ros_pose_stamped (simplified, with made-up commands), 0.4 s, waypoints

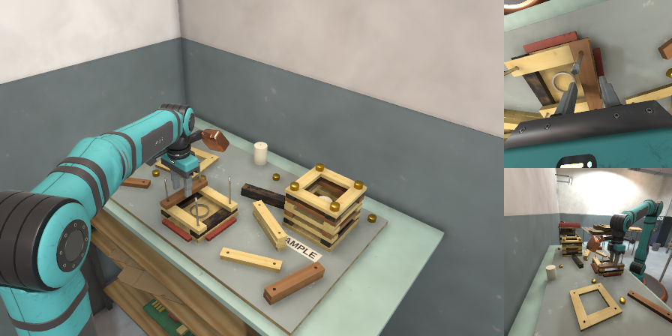R 527 347 91, 0 0 -100, -10 100 0, 41. Base. Camera 43 -439 789, 58 59 -57, 73 -69 2
pose: {position: {x: 0.5271, y: 0.3468, z: 0.0907}, orientation: {x: -0.049, y: 0.999, z: 0.001, w: 0.001}}
gripper: {position: 0.0413}
base: {forward: 0.0000, left: 0.0000, turn_left: 0.000}

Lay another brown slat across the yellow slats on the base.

pose: {position: {x: 0.5312, y: 0.2582, z: 0.1305}, orientation: {x: -0.019, y: 1.000, z: -0.001, w: -0.001}}
gripper: {position: 0.0523}
